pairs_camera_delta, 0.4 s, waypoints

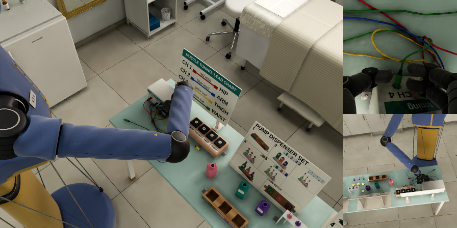R -27 17 1818, -24 37 90, -76 -64 6, 21, tips 0 -23 158, 15 21 160, -15 21 160. Base. Camera 2337, 0 -60 -80

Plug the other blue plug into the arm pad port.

position x=-10 y=+14 z=-48 rotation rx=+0.0 ry=-1.5 rz=-8.3 grip=+1 thumb thumb_x=+0 thumb_y=+0 thumb_z=+0 index index_x=+0 index_y=+0 index_z=+0 middle middle_x=+0 middle_y=+0 middle_z=+0 | base forward=+0 left=+0 turn_left=+0.0
